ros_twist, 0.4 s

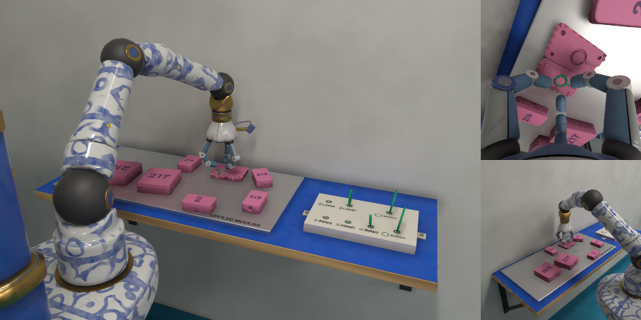R 587 -56 29, -1 0 -100, -99 -10 1, 32, tips 0 -24 132, 21 12 133, -21 12 132. Base. Camera -530 -577 584, 85 35 -40, 38 -92 0

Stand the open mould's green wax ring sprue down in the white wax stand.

twist: {linear: {x: -0.003, y: 0.000, z: -0.019}, angular: {x: 0.00, y: 0.00, z: -0.03}}
gripper: {position: 0.033}
thumb: {thumb_x: 0.000, thumb_y: 0.000, thumb_z: 0.000}
index: {index_x: 0.000, index_y: 0.000, index_z: 0.000}
middle: {middle_x: 0.000, middle_y: 0.000, middle_z: 0.000}
cmd_vel: {linear: {x: 0.000, y: 0.000}, angular: {z: 0.000}}
